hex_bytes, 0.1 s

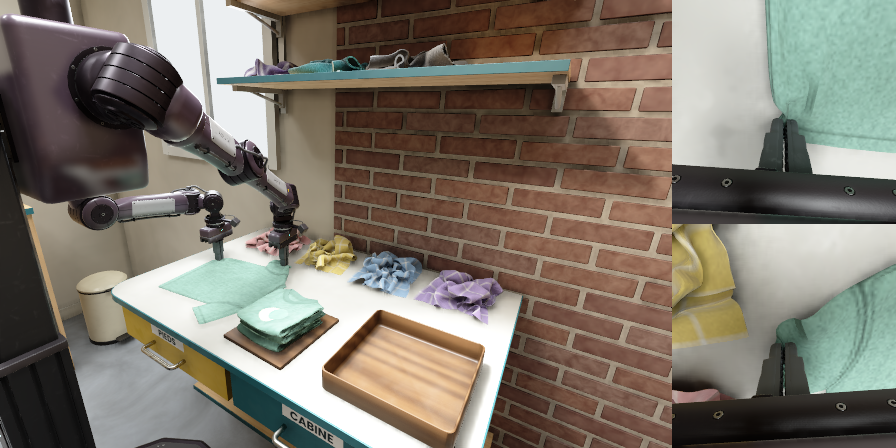R -175 516 1102, 0 100 1, -44 1 -90, 2. L -418 515 1141, 1 100 1, -44 1 -90, 2. Base. Camera 530, 0 32 95, 100 -1 0

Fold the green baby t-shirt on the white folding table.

8008117FA800800800FEF800808800800800800FFF800800800
